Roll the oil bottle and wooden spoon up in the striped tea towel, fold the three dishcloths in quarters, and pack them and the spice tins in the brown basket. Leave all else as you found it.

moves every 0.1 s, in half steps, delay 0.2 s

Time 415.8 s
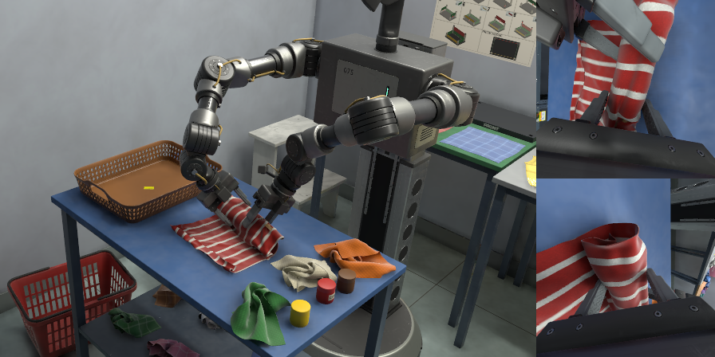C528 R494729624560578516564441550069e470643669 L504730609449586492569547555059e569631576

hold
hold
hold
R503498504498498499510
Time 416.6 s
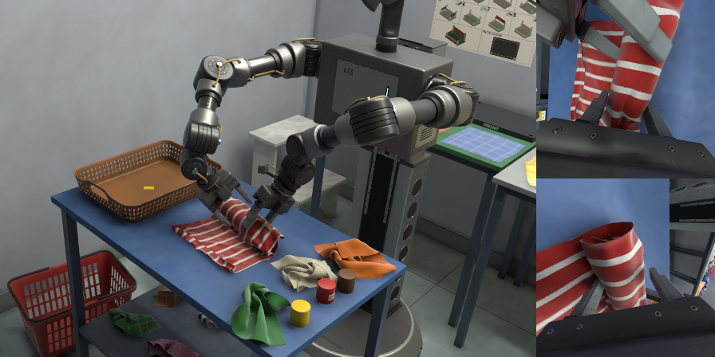C528 R495728624561578515563441551079e470642669 L504730609449585492569547555059e570631576

R494482494488500514500
R493478496483500518500
R491474495481500522500
R494482494488500514500
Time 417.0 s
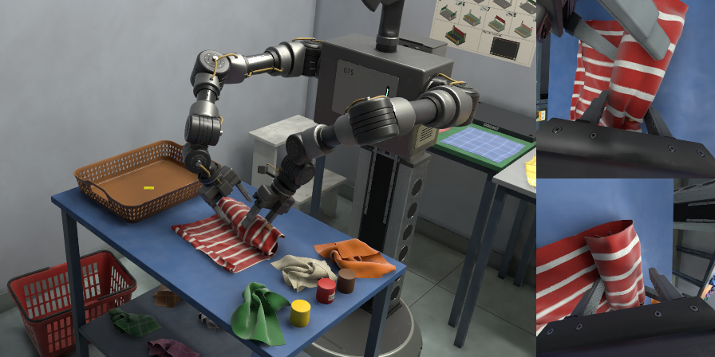C528 R494726623555583511567449555078e467640673 L504730609448585492569547556059e569631576

R499494497495500504500
hold
hold
R498496499495500509506e494486508 L502500501506500492500
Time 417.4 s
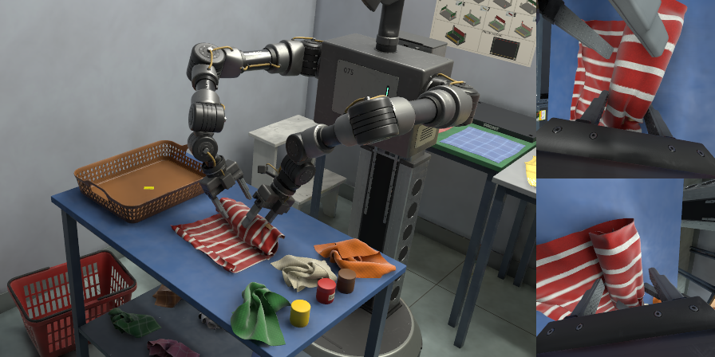C528 R493723623547588504571459558078e463636679 L504730609448585492569547556059e569631576

R498492499488502518500e487480525 L504500500514502483500
R499488502483502523500e481478535 L504502502517502477500
R502488505481500522500 L504502502516500479500
R503486504481500522500 L503502504517500477500e494494508
